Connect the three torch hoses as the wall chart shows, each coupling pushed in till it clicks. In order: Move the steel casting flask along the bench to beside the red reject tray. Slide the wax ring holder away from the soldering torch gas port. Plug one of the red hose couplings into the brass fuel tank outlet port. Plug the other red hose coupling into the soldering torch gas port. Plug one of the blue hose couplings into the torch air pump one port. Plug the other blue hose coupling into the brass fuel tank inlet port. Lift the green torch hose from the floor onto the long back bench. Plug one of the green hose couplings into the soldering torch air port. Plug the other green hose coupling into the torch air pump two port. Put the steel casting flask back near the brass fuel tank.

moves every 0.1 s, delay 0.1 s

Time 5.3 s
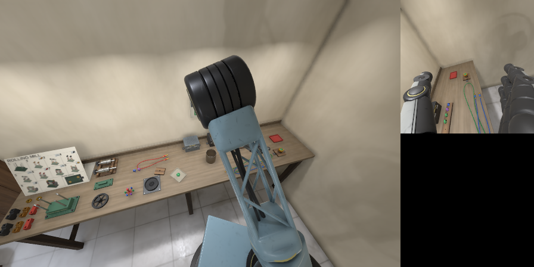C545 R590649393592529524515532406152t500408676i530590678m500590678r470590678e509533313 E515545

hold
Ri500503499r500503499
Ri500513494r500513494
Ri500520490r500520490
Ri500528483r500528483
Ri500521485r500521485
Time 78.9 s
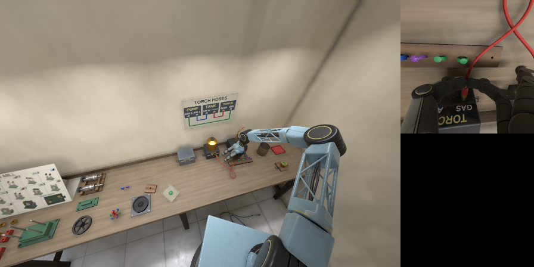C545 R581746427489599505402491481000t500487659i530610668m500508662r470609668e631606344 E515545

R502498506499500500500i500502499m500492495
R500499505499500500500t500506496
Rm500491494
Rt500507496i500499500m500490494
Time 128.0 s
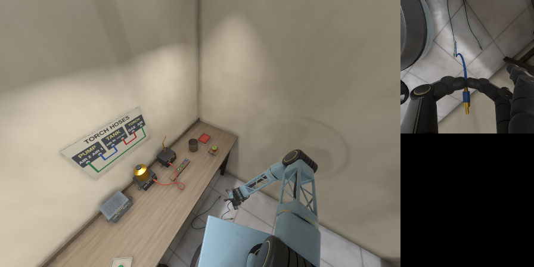C545 R575819357503599517486484598000t500486658i530595676m500507662r470594677e628650345 E515545

R501498500
R501498502
R501497503500499500500
R502497504
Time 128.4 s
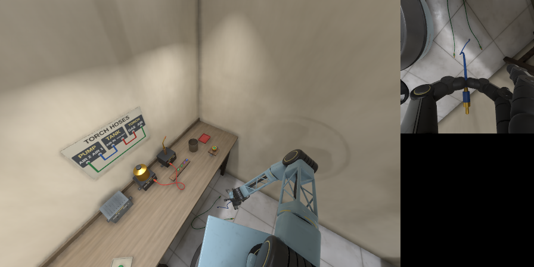C545 R575819357503599517486484598000t500486658i530595676m500507662r470594677e628650346 E515545

R503496505500499500500
R503495507500499500500e494491506
R503494508500499499500e493489507
R503493508500498499500e491488508
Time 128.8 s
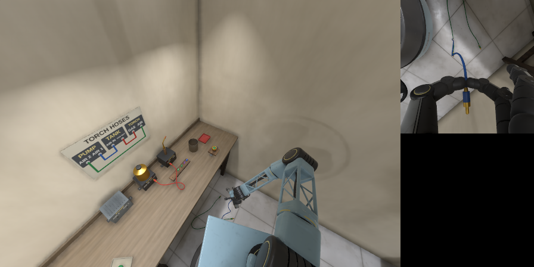C544 R576817359503598517484484597000t500486658i530595676m500507662r470594677e627647347 E515545

R505492509e491486508
R505492511500498500500
R505491511500498500500
R506489512500497499500
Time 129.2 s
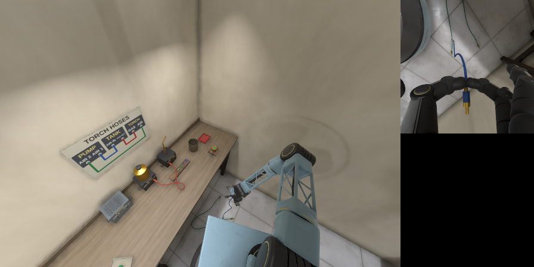C545 R578815363503598517482484597000t500486658i530595676m500507662r470594677e624641350 E515545

R506489513e486482510
R505488514499497499500e484479511
R507487515499497499500e485477510
R507485515500497500500e485478509
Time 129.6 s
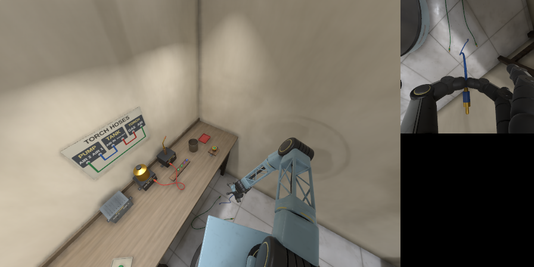C545 R581810369504598517478484596000t500486658i530595676m500507662r470594677e619634354 E515545

R507484515500496500500e483477509
R507483516500496499500e482474509
R508482517500496499500e480474509
R508479518500496499500
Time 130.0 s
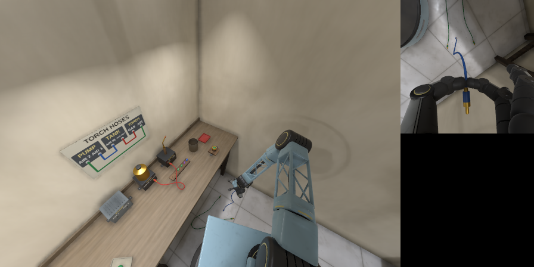C545 R584803376503598517472484595000t500486658i530595676m500507662r470594677e612624357 E515545

R508478518499495499500
R509477518499495498500e476473507
R509475520500495498500e477470505
R509472520500495499500e476470504
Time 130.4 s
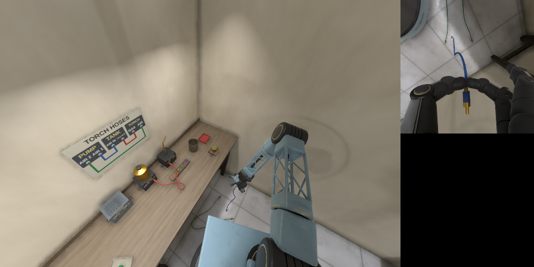C545 R587794383504598517465485593000t500486658i530595676m500507662r470594677e604613360 E515545

R510470520500494499500e478468502
R510468519500493498500e478469501
R510467518500494498500e479469499
R509465518500494499500e481468497
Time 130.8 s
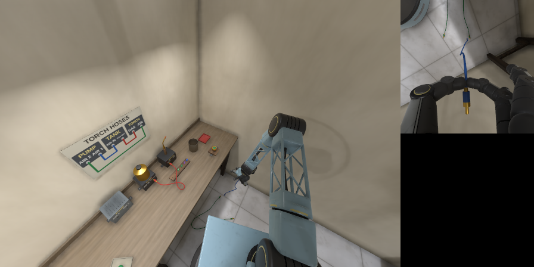C545 R592781392504598518457486589000t500486658i530595676m500507662r470594677e595600361 E515545

R510463517500493499500
R510461516500493498500
R510461515500493498500
R509460514500493498500
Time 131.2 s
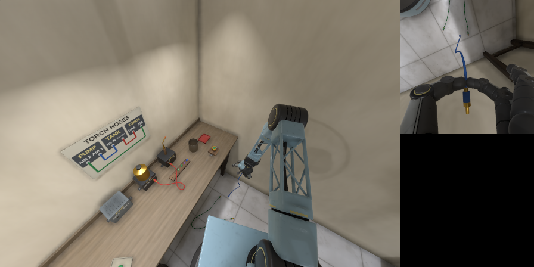C545 R596765399504598519448486584000t500486658i530595676m500507662r470594677e588585359 E515545

R510459513500494498500
R509458511500494499500
R509458510500494499500
R509458508500494499500e498469483
